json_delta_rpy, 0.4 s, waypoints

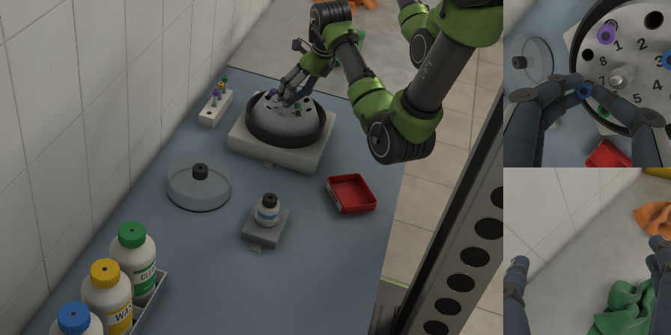R 453 -606 257, 60 -59 -54, -72 -69 -4, 126, tips 0 -75 146, 12 74 147, -12 74 147. L 396 -63 149, 39 35 -85, -43 -75 -51, 7, tips 0 12 144, 12 -13 146, -12 -12 146. Base. Camera 173 1145 973, 18 -74 -65, -94 -32 11

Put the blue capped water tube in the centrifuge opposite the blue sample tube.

{"right": {"position": {"x": -0.2, "y": -0.1, "z": 0.1}, "rotation": {"roll": -0.1, "pitch": -0.1, "yaw": 0.0}}, "left": {"position": {"x": 0.1, "y": 3.1, "z": -6.9}, "rotation": {"roll": -0.1, "pitch": -0.1, "yaw": 0.0}, "grip": 0.00, "thumb": {"thumb_x": 0.0, "thumb_y": -4.2, "thumb_z": -2.0}, "index": {"index_x": 0.0, "index_y": 3.8, "index_z": -1.4}, "middle": {"middle_x": 0.0, "middle_y": 3.8, "middle_z": -1.7}}}
